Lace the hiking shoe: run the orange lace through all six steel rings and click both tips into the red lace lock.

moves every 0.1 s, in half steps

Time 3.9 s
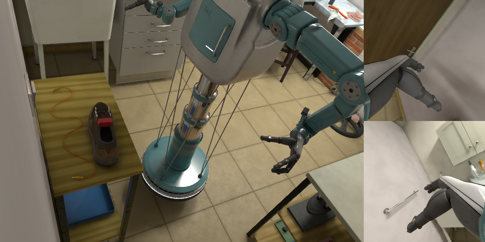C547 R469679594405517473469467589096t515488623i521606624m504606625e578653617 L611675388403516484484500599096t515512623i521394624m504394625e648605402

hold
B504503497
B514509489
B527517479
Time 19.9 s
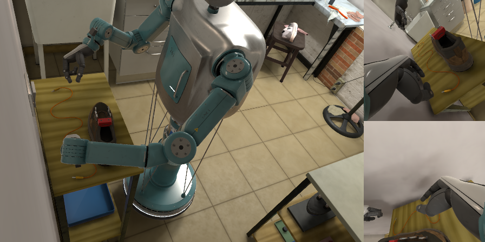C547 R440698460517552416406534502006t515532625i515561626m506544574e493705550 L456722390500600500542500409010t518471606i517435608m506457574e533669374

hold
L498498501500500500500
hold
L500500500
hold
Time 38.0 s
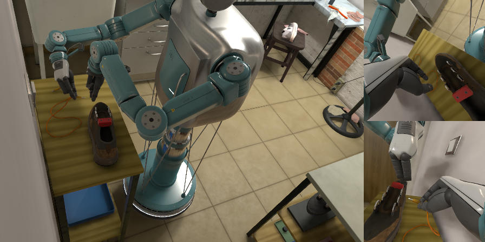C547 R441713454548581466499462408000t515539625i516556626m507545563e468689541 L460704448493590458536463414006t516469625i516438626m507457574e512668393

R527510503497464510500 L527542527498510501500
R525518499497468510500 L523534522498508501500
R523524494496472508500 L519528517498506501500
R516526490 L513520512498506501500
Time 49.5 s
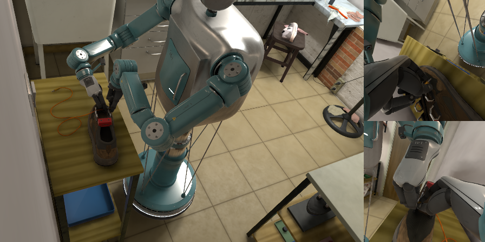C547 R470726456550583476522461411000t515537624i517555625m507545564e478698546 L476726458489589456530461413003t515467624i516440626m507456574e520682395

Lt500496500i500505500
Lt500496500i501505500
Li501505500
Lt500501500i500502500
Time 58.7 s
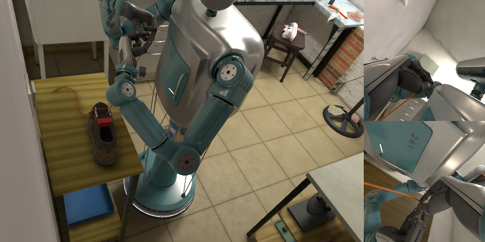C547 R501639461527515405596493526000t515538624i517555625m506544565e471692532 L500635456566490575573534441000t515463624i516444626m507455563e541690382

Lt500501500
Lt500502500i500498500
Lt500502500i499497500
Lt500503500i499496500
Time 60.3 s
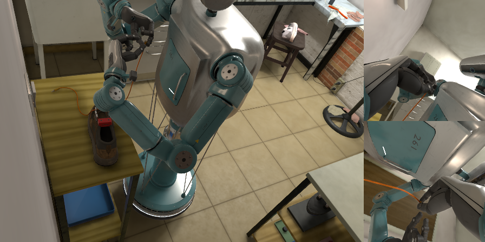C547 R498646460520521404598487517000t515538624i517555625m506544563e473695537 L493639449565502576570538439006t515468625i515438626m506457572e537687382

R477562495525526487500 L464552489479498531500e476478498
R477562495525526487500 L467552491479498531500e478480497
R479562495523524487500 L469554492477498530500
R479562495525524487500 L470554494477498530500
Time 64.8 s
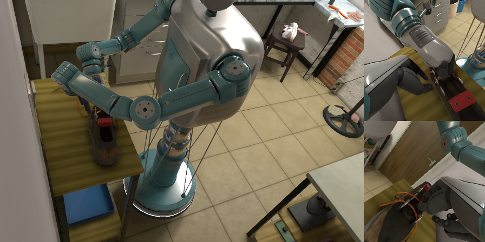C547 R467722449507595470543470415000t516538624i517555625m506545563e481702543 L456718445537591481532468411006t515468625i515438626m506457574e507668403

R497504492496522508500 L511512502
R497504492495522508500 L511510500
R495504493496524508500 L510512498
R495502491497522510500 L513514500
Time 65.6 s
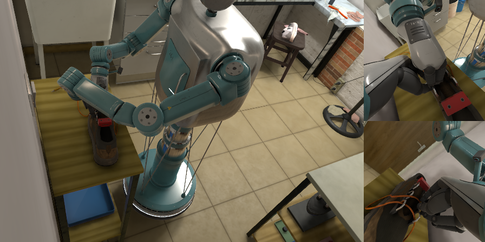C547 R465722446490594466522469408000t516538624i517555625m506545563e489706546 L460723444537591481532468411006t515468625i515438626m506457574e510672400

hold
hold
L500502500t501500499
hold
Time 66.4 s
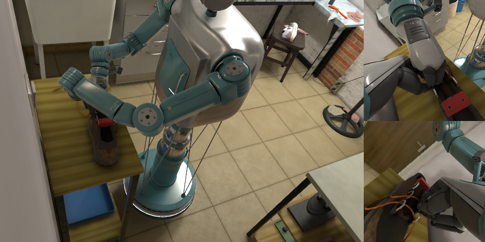C547 R465723446490594466523469408000t516538624i517555625m506545563e488706546 L460723445537591481532468411001t515466625i516442626m506457574e511672400

Lt500496500i501507499
Lt500494500i501507499
Lt500498499i500504499
Lt501494498i501507498
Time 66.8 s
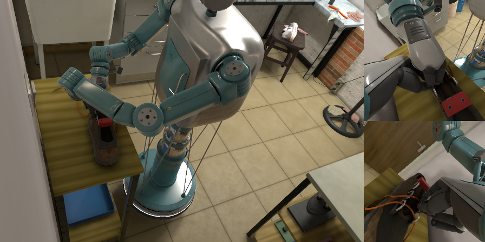C547 R465723446490594466523469408000t516538624i517556625m506545563e488706546 L460723445537591481532468411000t515465625i516445626m506457574e511672400

Lt501490496i502511496m500500497
Lt501493497i501508497
Lt501495498i501505498m500500497
Lt501495499m500500497
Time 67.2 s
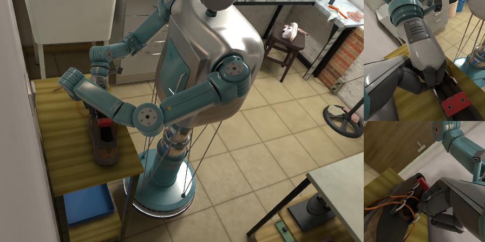C547 R465722446490594466523469408000t516538624i517556625m506545563e488706546 L460723445537591481532468411000t515464624i516445626m506457571e511672400

hold
hold
Rt501508497i501492497
R501502502t500503499i500497499 L502500499
Rt500499500i500501500
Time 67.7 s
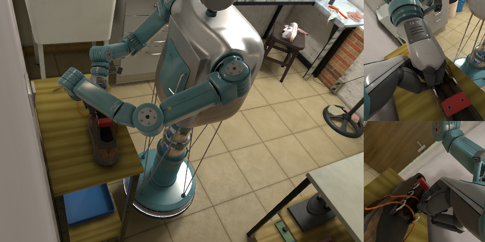C547 R465723446490594466523469408000t516537624i516556625m506545563e489706546 L460723445537591481532468411000t515464625i516445626m506457569e511672400

R501498502t500499500i500501500 L500500500500498500500
R501488508t500498500i500501500 L494502496500488500500
R501474515501502497500t500498500i500502500 L490504489500474500500
R497462520499508492500t501497500i500503500 L490504484500466500500
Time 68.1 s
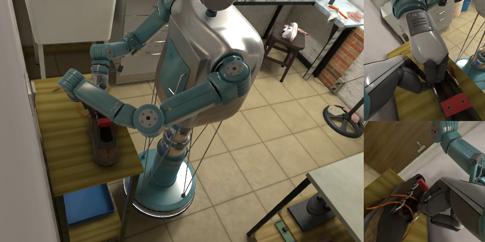C547 R465720448491594467522469407001t515535624i516558625m506545563e488706547 L459723444539591484540468414000t515464625i516445626m506457569e511673399

R491458522497514486500t500497500m500499503 L490502484500464500500
R486462520496518482500i499502500 L490500484501462502500
R480470516497522480500i499502500m500499507 L491500480499462503500
R477476513496524478500m500500505 L488500472497464503500
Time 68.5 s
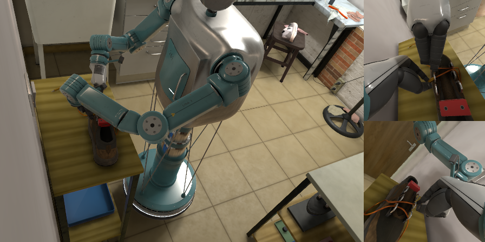C547 R463713452496594465509466407005t516533624i516561625m506544565e487705549 L457724441541591494559469426000t515464625i516445626m506457569e515674394

R478478510496522476500m500500503 L479496465494468506500
R478480510496522476500m500500502 L471486460486480516500
R478480510496522478500m500500502e508504493 L469472460478490523500
R478480510496524478500m500500502 L476454462478496527500
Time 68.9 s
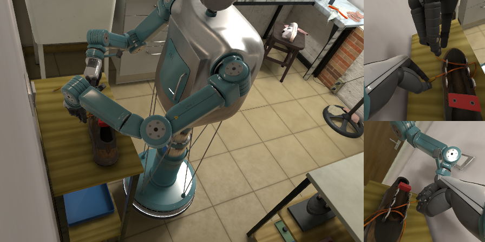C547 R458708454507592462485463408006t516533624i516562626m506544571e488706549 L451721433533594493575470442000t515464625i516445626m506457569e517672390

R479480507496524478500m500500502 L486436467481498530500
R477482508496522478500m500500502 L495424468482500534500
R477482508496522478500m500500502 L498420471485500535500e525468453
R478482510496522478500 L501416472487498534500t500494498i501507498m500499499
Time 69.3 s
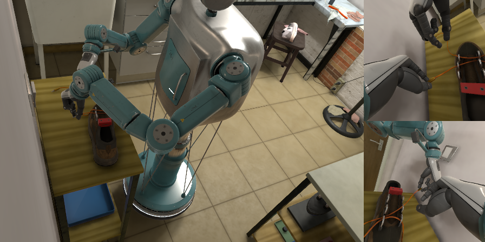C547 R454704456516589457464465414006t516533624i515562626m507544573e489706547 L448706426509598481582481446000t515464625i516445626m506457569e521667381

R478482510496524478500m500500501 L501416474487498534500i501508498m500499498
R478482510496524478500 L503416473487498534500t500493498i501509497m500500497
R478482510494522479500 L503414473489500536500t501492498i502510497m500500497
R477482508495522481500 L504416475489500536500t501494499i501507498
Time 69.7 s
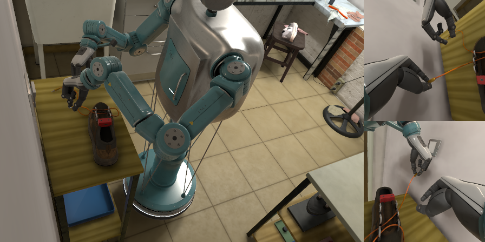C547 R450700457521585452447469421006t516533624i515562626m507544574e489707546 L448691420488596473585496447000t515464624i516446626m506456566e527661373

R477484508496522478500 L504416475489498536500t501495499i501505499m500500501
R478482510496524478500 L502418476489498536500
R478482510496524478500 L501420478489498536500m500500502
R478482510496522478500 L501432485492498531500i501506498
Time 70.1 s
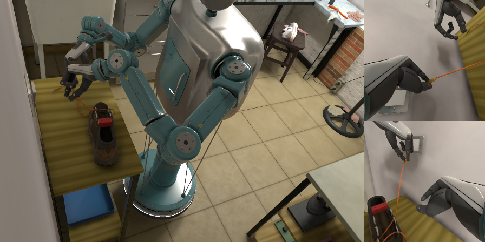C547 R445696459526579445428478434006t516533624i515562626m507544574e489707544 L448671414461585465584517448000t515464625i516445627m506456567e532658368

R480482509496522478500 L500448494495496527500
R478482510496522478500 L494478513501496521500
R480482509496522478500 L490506531508494516500
R478484510496524478500 L484530555515492518500
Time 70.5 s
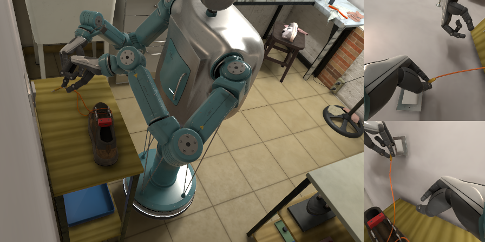C547 R441692461529573438416489447006t516533624i515562626m507544574e488706542 L446664416449578464581531451000t515464625i517445626m506456567e532660369

R480482509496524478500e492496495 L477544572518490521500
R480482509496522478500e485490505 L475550585521488524500e469570556
R478482510496522478500e484490504 L476550587524486525500
R480484509496522478500 L475548585524488525500
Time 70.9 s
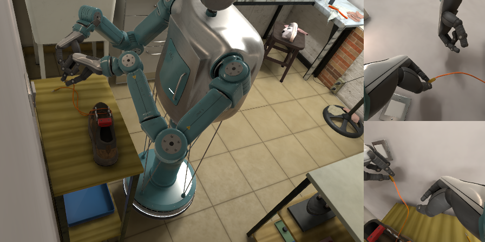C547 R437688463530567432408500460006t516533624i515562626m507544574e486705542 L442673431441575470579548462000t515464625i517445626m506456567e527674380

R480482509496524478500 L477546578521488524500t501494498i501507498
R480482509496524478500 L481538566518490521500t501493497i501507497
R482482509495522481500e487492498 L485530554512492517500t501495498i500505498
R486486507496518484500e484490508 L489522540509494512500
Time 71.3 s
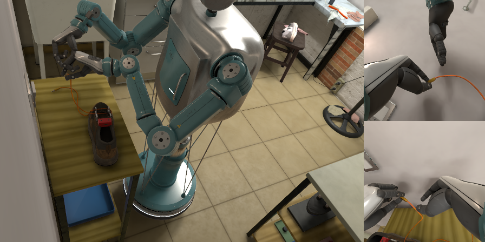C547 R432684465527559424404515477006t516533624i515562626m507544574e484703540 L437682448431568476572565477000t515464624i516445626m506456567e525687394

R489490506498512488500e485490512 L491516527507496508500t501495499
R492494503499506492500 L496508512m500500501
L499502503
R500500500 L500500500
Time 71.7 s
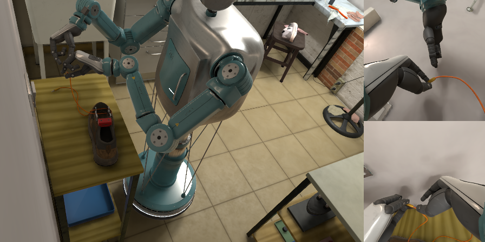C547 R430682465527557422404521483006t516533624i515562626m507544574e481702541 L436684451429567477570568481000t515464624i516445626m506456568e525690398

hold
hold
hold
hold
R503506486
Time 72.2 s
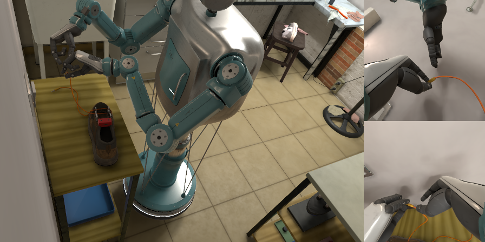C547 R431682465526557422404521483006t516533624i515562626m507544574e481702541 L436684451429567477570568481000t515464625i516445626m506456568e524690398

R508510474497500499500
R513516466497500497500
R514518467e507504495
R510518475e501500508
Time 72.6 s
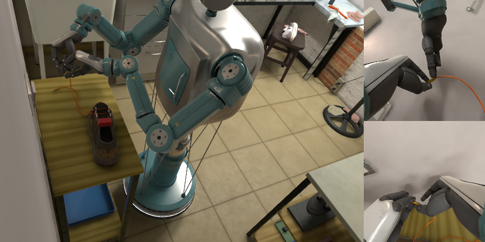C547 R433686458527555421404522482006t516533624i515562626m507544574e483703538 L436684451429567477570568481000t515464625i516445626m506456568e524690398

R505516485e498500513
Re501500508
R501504497
hold
hold
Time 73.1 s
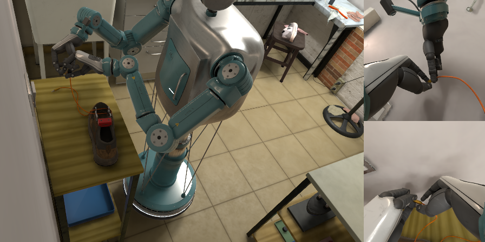C547 R433687457527555421404522482006t516533624i515562626m507544574e483703540 L436684451429567477570568481000t515464625i516445626m506456568e525689398

hold
Rt500504500i501495500
hold
Ri500494500
Rt499503500i500495500
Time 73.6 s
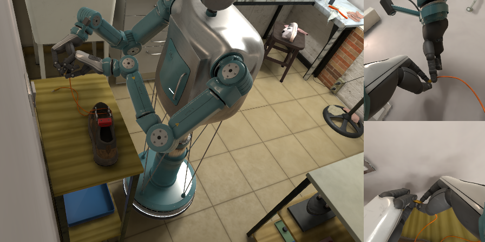C547 R433687457527555421404522482000t516536624i516557626m507544574e483703540 L436684451429567477570568481000t515464625i516445626m506456568e525689398

Rt499503500i500494500
Rt500502500i501497499
Rt501505498i501493497m500500498
Rt502509496i502490495m500500497
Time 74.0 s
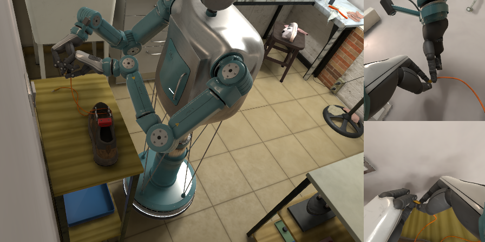C547 R433687457527555421404522483000t515535625i516553626m507544573e483703540 L436684451429567477570568481000t515464625i516445626m506456568e525689398

Rt501514496i502488495m500500497
Rm500500497
Ri502488496m500500497
Rm500500497
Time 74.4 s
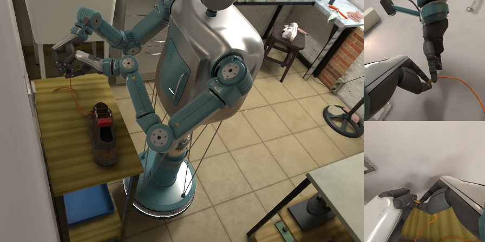C547 R433687457527555421404522482000t515537624i516554626m507544569e483703540 L436684451429567477570568481000t515464624i516445626m506456568e525689398

hold
Rm500500497
Rt500507498i501492497m500500497 Lt501497499i501503499
Ri501492498 Lt500499500i500501500
Lt500501500i500499500
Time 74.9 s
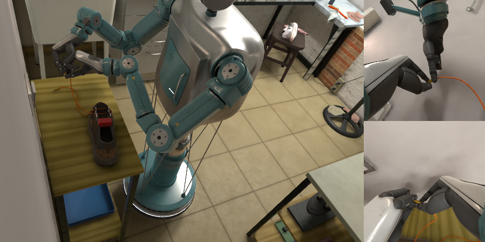C547 R433687457527555421404522483000t515537625i516555626m507544565e483703540 L436684451429567477570568481000t515464625i516445626m506456568e525689398

Rt501507498m500500501 Lt500502500i500499500
Lt500502500i499498500
Lt500503500i499497500
Lt500504500i499494500m500500502
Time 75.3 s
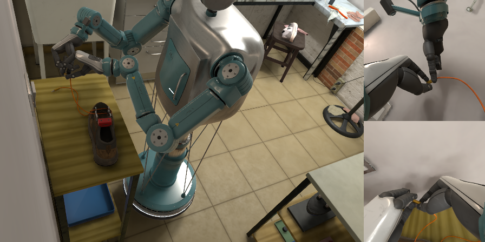C547 R433687457527555421404522482000t515537625i516554626m507544566e483703540 L436684451429567477570568481004t514468625i516442626m506456568e525689398

hold
Lt501500500m500500502
Lm500500502
Lm500500502
Lm500500502
L504496499m500500502
